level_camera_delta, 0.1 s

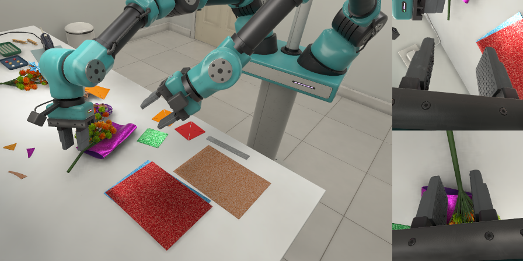R -274 483 530, 5 95 -32, -99 9 12, 30. L -73 387 546, -77 63 -6, 63 75 -20, 52. Camera 1286, 4 62 78, 100 -6 0

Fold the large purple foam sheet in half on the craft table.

R489472507500500500530 L500500500
